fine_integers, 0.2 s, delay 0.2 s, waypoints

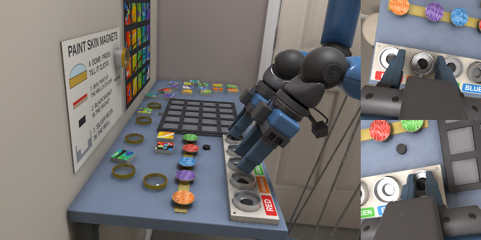R 397 -24 38, 52 -5 -85, -10 -100 0, 19. L 420 196 73, 52 -5 -85, -10 -99 0, 53. Base. Camera 568 732 362, -3 -93 -36, -100 1 4
39667,-2361,3839,29926,-1461,8470,1873,42002,19564,7312,29951,-1505,8429,5316,0,0,0

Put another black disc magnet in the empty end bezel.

39573,-2364,3382,29928,-1458,8472,2273,42093,19575,7380,29894,-1449,8446,5316,-32,-15,0
